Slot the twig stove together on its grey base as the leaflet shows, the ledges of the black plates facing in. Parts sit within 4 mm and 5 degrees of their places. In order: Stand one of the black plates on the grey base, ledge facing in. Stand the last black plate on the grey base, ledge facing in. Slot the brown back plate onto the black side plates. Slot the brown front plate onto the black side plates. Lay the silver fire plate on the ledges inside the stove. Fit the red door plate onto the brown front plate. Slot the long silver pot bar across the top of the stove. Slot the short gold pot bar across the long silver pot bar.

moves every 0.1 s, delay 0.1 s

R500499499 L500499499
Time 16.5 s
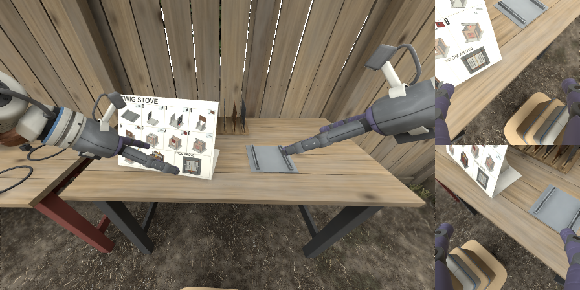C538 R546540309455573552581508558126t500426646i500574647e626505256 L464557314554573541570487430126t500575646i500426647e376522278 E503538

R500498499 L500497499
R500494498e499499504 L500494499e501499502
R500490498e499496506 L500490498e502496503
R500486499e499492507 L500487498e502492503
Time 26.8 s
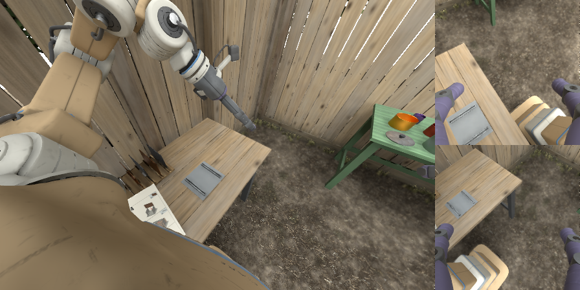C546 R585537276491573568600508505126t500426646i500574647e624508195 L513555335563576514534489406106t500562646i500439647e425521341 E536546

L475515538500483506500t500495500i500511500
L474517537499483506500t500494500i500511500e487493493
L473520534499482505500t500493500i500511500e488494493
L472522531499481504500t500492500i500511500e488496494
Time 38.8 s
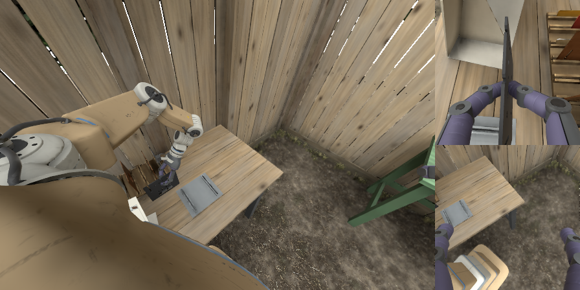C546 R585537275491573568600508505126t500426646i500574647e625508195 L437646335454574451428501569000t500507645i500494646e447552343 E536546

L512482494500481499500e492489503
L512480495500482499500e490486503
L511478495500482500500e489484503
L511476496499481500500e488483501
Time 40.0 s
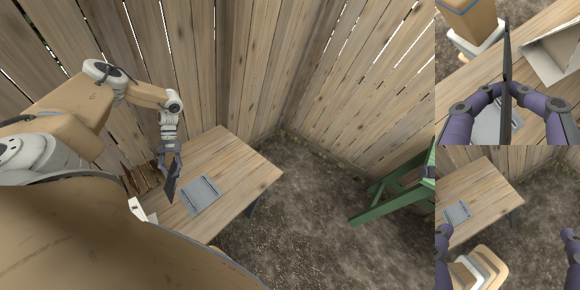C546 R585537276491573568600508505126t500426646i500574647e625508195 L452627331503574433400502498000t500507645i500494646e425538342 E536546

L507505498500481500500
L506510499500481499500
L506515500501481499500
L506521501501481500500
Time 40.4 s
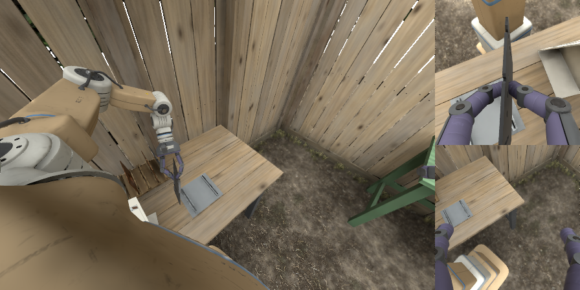C546 R585537276491573568600508505126t500426646i500574647e625508195 L456629331521574436404503471000t500507645i500494646e415541339 E536546

L505525501500482500500
L504532500501483499500
L504537500501485499500
L503535500501489500500
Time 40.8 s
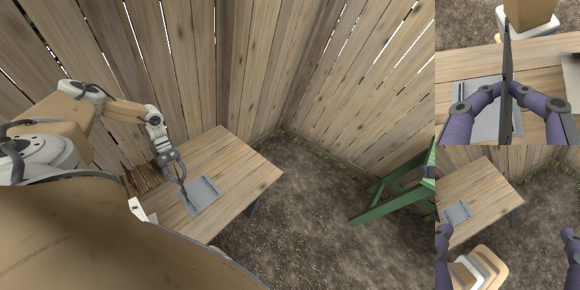C546 R585537276491573568600508505126t500426646i500574647e625509195 L459639332538574444416503446000t500507645i500494646e409548335 E536546

L502530499501494500500
L501521499501497500500
L500513498
L500505498
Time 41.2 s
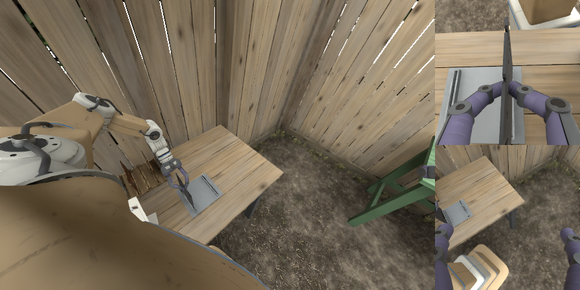C546 R585537276491573567600508505126t500426646i500574647e625509195 L460655332545574450424503435000t500507645i500494646e412556334 E536546

hold
hold
hold
L500498499
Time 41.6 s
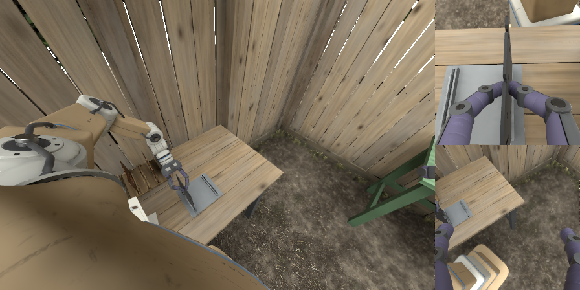C546 R585537276491573568600508505126t500426646i500574647e625509195 L460657332545574451424503435000t500507645i500494646e412557334 E536546

L500499499501499499500
L500500499
L500500499501499499500
L501499499501499499500
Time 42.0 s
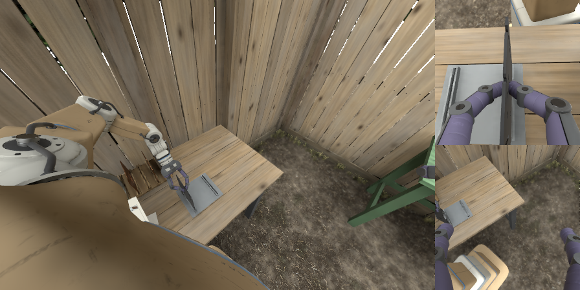C546 R585537276491573567600508505126t500426646i500574647e625509195 L460658332547574452425504434000t500507645i500494646e412558334 E536546

L500499499501499499500
L500498498501499499500
hold
hold
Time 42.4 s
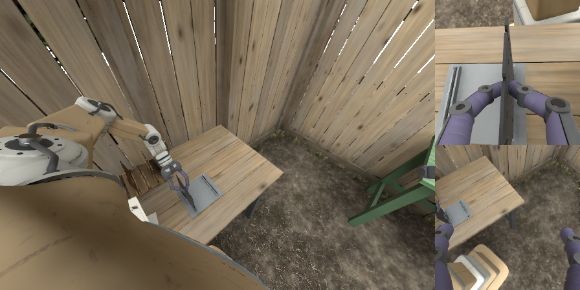C546 R585537276491573567600508505126t500426646i500574647e625509195 L460659332548574453426506433000t500507645i500494646e411558333 E536546

hold
L500499499
L500501499
L500502499499500500500
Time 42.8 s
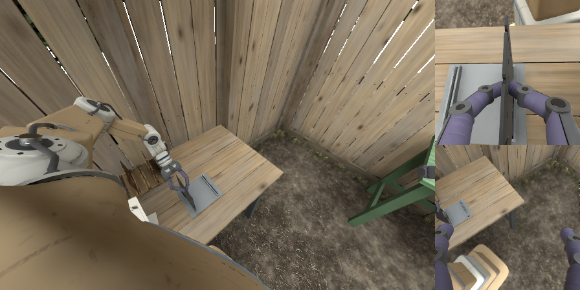C546 R585537276491573568600508505126t500426646i500574647e625509195 L460659332549574454426506433000t500507645i500494646e411558333 E536546

L500502499
L500503499500500501500
L501504499
L502504500499500502500
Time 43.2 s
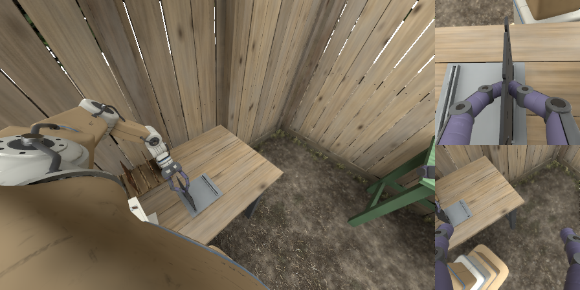C546 R585537276491573567600508505126t500426646i500574647e625509195 L460661332548574453426505433000t500507645i500494646e412560334 E536546

L502503501498500503500
L502501501498500503500
L502499500
L501498499
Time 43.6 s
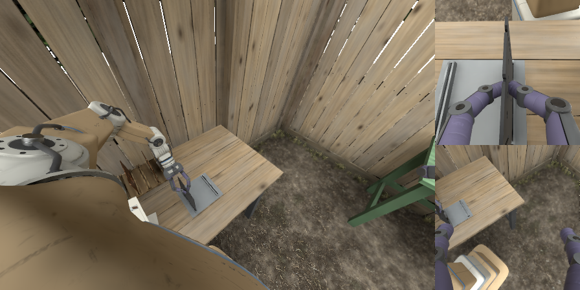C546 R585537276491573568600508505126t500426646i500574647e625509195 L461664333546574451426501433000t500507645i500494646e416562335 E536546

L500498499
hold
hold
hold
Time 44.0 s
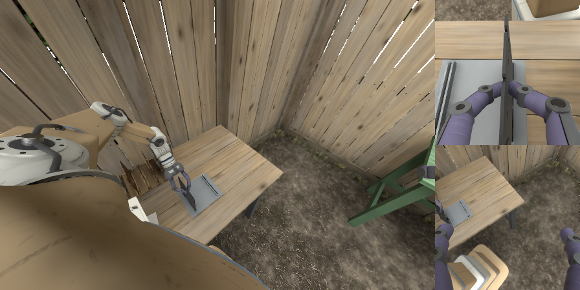C546 R585537276491573568600508505126t500426646i500574647e625508195 L461664333545574451426501433000t500507645i500494646e417563335 E536546

hold
hold
L499498498
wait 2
L500498499
hold
Lt500488494i500519490
L500497499t500501500i500501500
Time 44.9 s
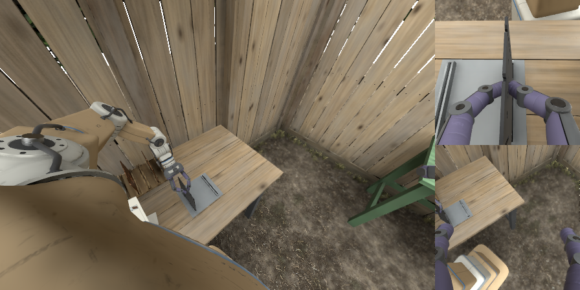C546 R585537276491573568600508505126t500426646i500574647e625509195 L461664333545574451426501433000t500507645i500494646e417563335 E536546

L500495499t500502500i500498500
L500493498t500504500i500496500
L500488498t500510500i500489500
L500480498t500512501i500487500
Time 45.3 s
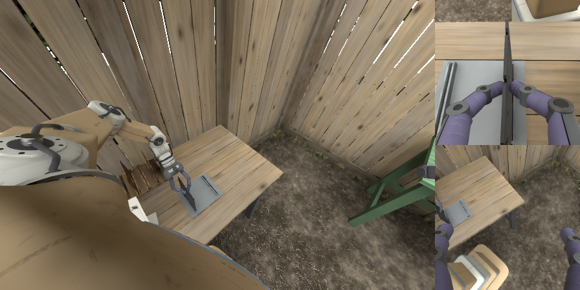C546 R585537276491573568600508505126t500426646i500574647e625509195 L461662333545574451426501433004t500511645i500490646e416562335 E536546

L499470500500500501500t500508501i500491500
L497461501501500503500
L492463505505500506500
L487472510509500510500
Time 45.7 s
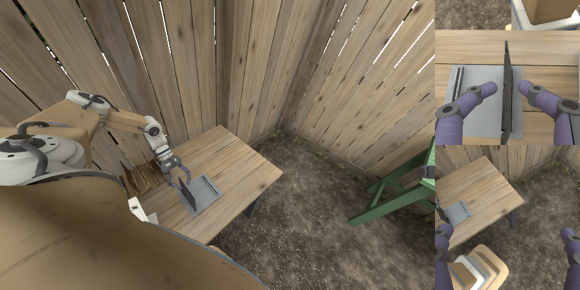C546 R585537276491573568600508505126t500426646i500574647e625509195 L460649334543577453426500433024t500521646i500480646e410554334 E536546

L483481514511500513500
L481486515512499514500
L479488517513499514500
L477490519514500514500
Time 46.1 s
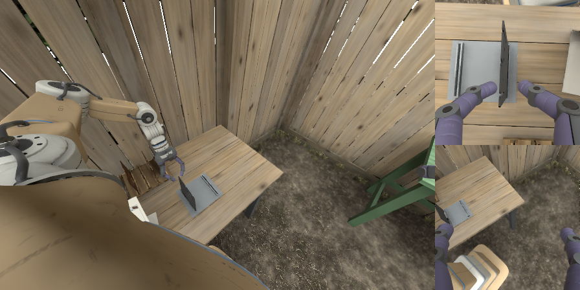C546 R585537276491573568600508505126t500426646i500574647e625509195 L452642341528590467427498432025t500521646i500480646e403546332 E536546

L474491522515501513500
L472493523514501512500e495491497
L470494526515502512500
L468496528515502512500
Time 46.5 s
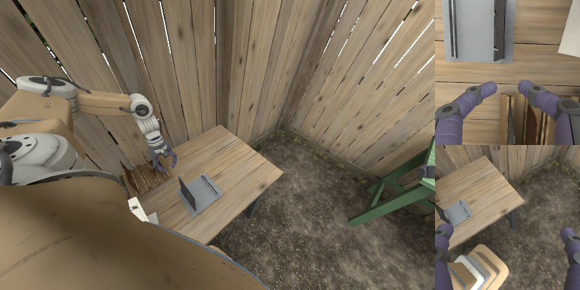C546 R585537276491573568600508505126t500426646i500574647e625509195 L440639352511599487427499432025t500521646i500480646e399542330 E536546

L468497527515502512500
L469499528516503511500
L471500527516503511500
L473502525516502511500
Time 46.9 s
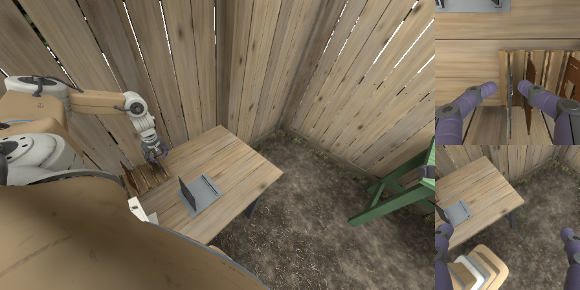C546 R585537276491573568600508505126t500426646i500574647e625509195 L426639365494599510424502435025t500521646i500480646e397541327 E536546

L476504523517502511500
L479505522517502510500
L483507520516501509500
L485510517515501509500
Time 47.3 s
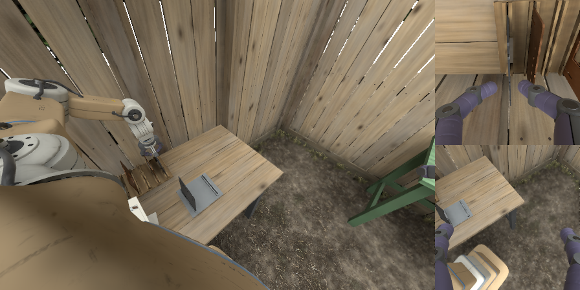C546 R586537276491573568600508505126t500426646i500574647e625509195 L417641375482594530422505438025t500521646i500480646e396542326 E536546

L489511512512501506500
L493512507508501504500
L497510503
hold
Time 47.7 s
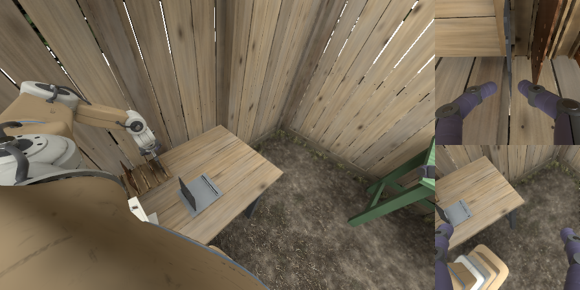C546 R586537276491573568600508505126t500426646i500574647e625509195 L411646382473585545421507440025t500521646i500480646e397545328 E536546

hold
L500498498
hold
L500503498t500495500i500504500
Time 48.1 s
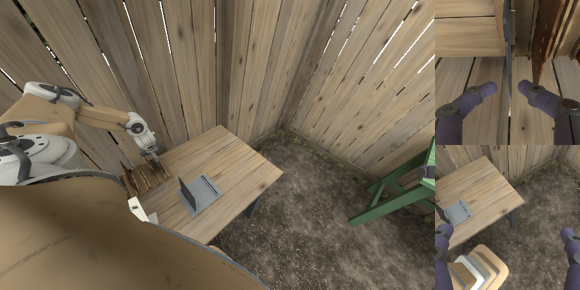C546 R586537276491573568600508505126t500426646i500574647e625509195 L411647382473585546421507440025t500521646i500480646e398546328 E536546

L500511498501500500500
L500518499t500495500i500504500e511506508
L501523499t500495500i500504500
L501522499t500495500i500504500
